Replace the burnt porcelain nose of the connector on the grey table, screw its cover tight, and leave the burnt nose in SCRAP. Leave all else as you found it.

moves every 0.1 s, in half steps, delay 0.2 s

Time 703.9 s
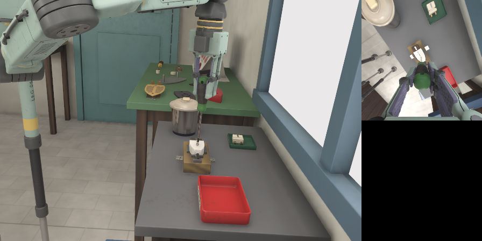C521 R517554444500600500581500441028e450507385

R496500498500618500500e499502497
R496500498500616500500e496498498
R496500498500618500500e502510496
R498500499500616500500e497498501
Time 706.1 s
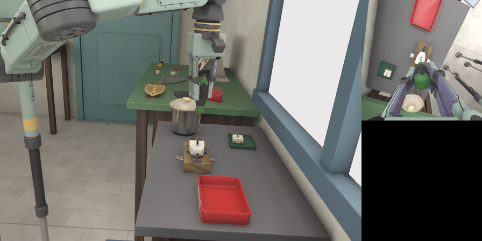C521 R516556444500600500406500466028e450508384

R504502497500402500500
R503502499500390500500e518540495
R503502499500382500500
R504502502500382500500e511518501
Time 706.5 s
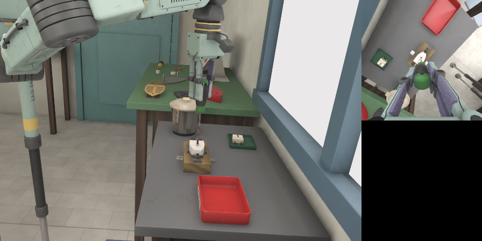C521 R516556443500600500434500425028e452514383

R504502502500380500500e504504502
R504502502500380500500
R504502502500380500500e501498503
R504502502500380500500
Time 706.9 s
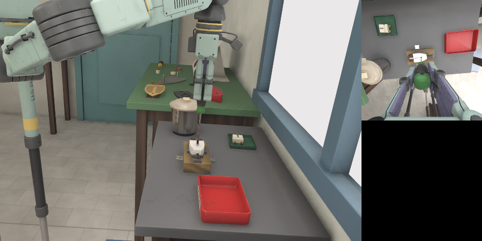C521 R517556444500600500510500401028e454517383

R503502504498384499500e502502501
R503502504500380500500e499494502
R500502504500382500500
R498502504501380498500e500500500
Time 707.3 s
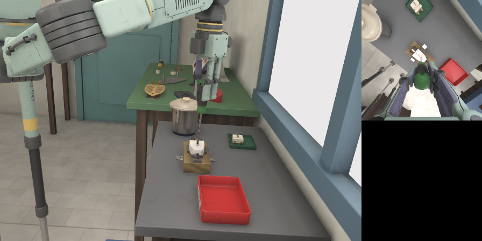C521 R517556444500600500580500441028e454517384

R498502504501380498500e500500500
R499502502500384500500
R499502502500380500500e500498500
R498502504500380500500
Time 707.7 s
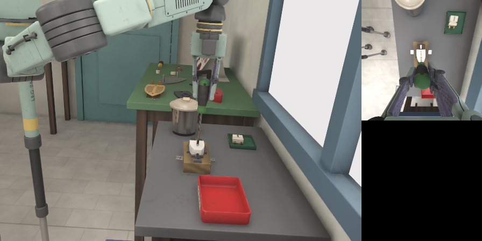C521 R517556445500600500600500509028e454517384

R496502503500382500500e496496498
R497502501500380500500e496498498
R498502499500382500500
R498502499500382500500e496496498
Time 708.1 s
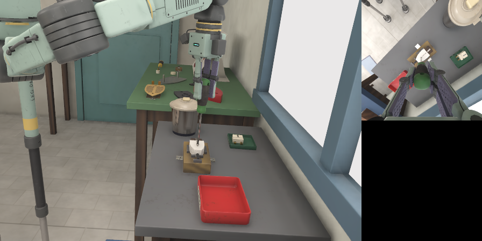C521 R517556445500600500552500586028e454516384

R497502501500394500500
R498502499500410500500e499504497
R498502499500442500500
hold
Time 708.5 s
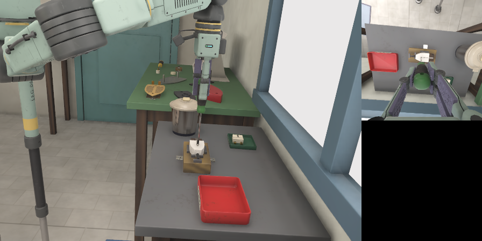C521 R516556445500600500476500597028e454517383

hold
hold
R500492500500506500506
R500484500500510500500
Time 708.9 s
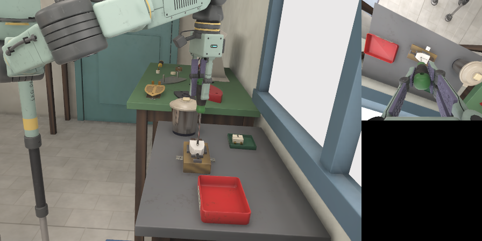C521 R516556445500600500460500592028e454518383

R500480500500512500500
R500482500501518498500
R498480499501536498500
R495478497502558496500
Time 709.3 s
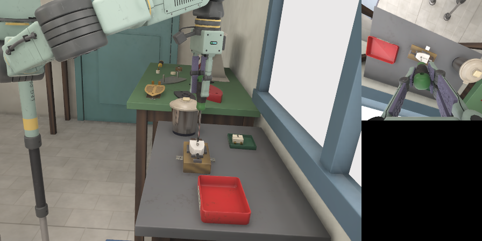C521 R516553445500600500466500594028e454516384

R487484494501582494500
R482496491500596491500
R478504489497604492500
R478510489496606494500e473472496
